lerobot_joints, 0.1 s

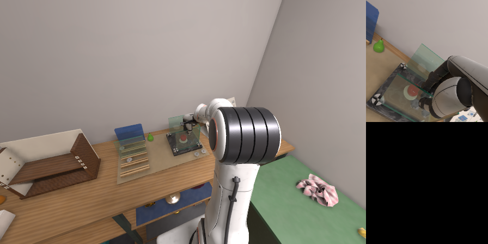R joints 21 9 113 31 25 -57, 647 -147 209, 9 -1 -100, 100 -1 9, 0, tips 21 55 176, 34 76 178, 9 76 178, -14 61 79, -31 59 72. Torso joints 588. Base. Camera 24 125 791, 76 -28 -59, -35 -94 0
{"j1.pos": 20.9, "j2.pos": 8.6, "j3.pos": 113.4, "j4.pos": 31.1, "j5.pos": 25.3, "j6.pos": -57.5, "grip.pos": 0, "thumb_x.pos": 21.3, "thumb_y.pos": 55.3, "thumb_z.pos": 176.4, "index_x.pos": 33.6, "index_y.pos": 75.9, "index_z.pos": 178.1, "middle_x.pos": 9.1, "middle_y.pos": 76.3, "middle_z.pos": 177.8, "ring_x.pos": -14.2, "ring_y.pos": 61.1, "ring_z.pos": 79.3, "little_x.pos": -31.1, "little_y.pos": 59.5, "little_z.pos": 72.1, "t1.pos": 588.2, "forward.pos": 0.0, "left.pos": 0.0, "turn_left.pos": 0.0}

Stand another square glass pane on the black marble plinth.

{"j1.pos": 21.2, "j2.pos": 9.1, "j3.pos": 113.5, "j4.pos": 32.5, "j5.pos": 25.0, "j6.pos": -58.8, "grip.pos": 0, "thumb_x.pos": 23.4, "thumb_y.pos": 76.2, "thumb_z.pos": 169.1, "index_x.pos": 31.4, "index_y.pos": 66.1, "index_z.pos": 174.3, "middle_x.pos": 8.1, "middle_y.pos": 66.7, "middle_z.pos": 173.1, "ring_x.pos": -14.7, "ring_y.pos": 60.8, "ring_z.pos": 79.1, "little_x.pos": -30.1, "little_y.pos": 58.5, "little_z.pos": 72.5, "t1.pos": 588.4, "forward.pos": 0.0, "left.pos": 0.0, "turn_left.pos": 0.0}
